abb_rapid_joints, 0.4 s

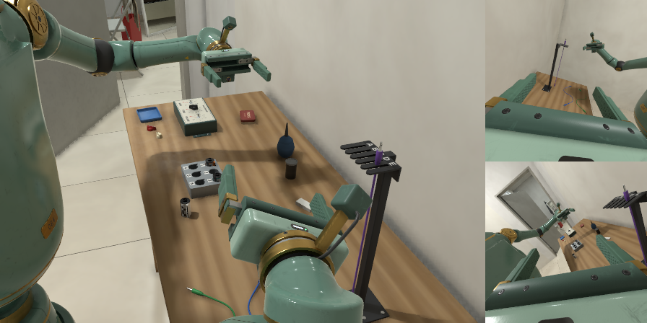R joints 49 28 -16 77 -94 107 -77, 523 -153 380, -8 99 -7, 92 5 -38, 110. L joints 15 59 -2 89 -61 79 -100, 484 343 332, 40 -91 -7, -91 -41 4, 110. Torso joints 378. Base. Camera 485 -589 693, 0 85 -53, 100 0 0
T_ROB_R: MoveAbsJ [49.2,28.4,-16.0,77.2,-94.3,107.1,-76.7], vmax, fine, tool0;
T_ROB_R: g_MoveTo 110.0;
T_ROB_L: MoveAbsJ [15.5,59.0,-2.3,88.9,-61.1,78.9,-100.0], vmax, fine, tool0;
T_ROB_L: g_MoveTo 110.0;
Set_torso [377.6];
Set_base [0.0,0.0,0.0];

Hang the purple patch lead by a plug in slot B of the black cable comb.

T_ROB_R: MoveAbsJ [49.2,28.4,-16.0,77.1,-94.3,107.1,-76.8], vmax, fine, tool0;
T_ROB_L: MoveAbsJ [15.6,59.0,-2.4,88.9,-61.1,78.9,-99.9], vmax, fine, tool0;
Set_base [2.4,-2.7,0.4];
